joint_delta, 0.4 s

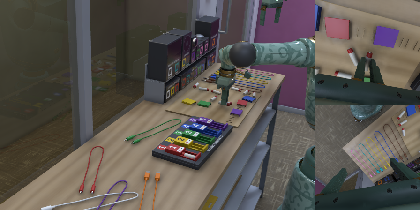R joints 140 38 -105 99 -99 117 -151, 480 -185 1109, 0 0 -100, 19 98 0, 110. L joints 110 62 -115 121 110 -87 96, 429 285 838, 0 0 -100, -22 98 0, 13. Torso joints 245. Base. Camera -379 1810 1555, 56 -73 -40, -78 -62 4

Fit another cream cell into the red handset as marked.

R500500500501500500501500 L544612507522550434433495 B500500500
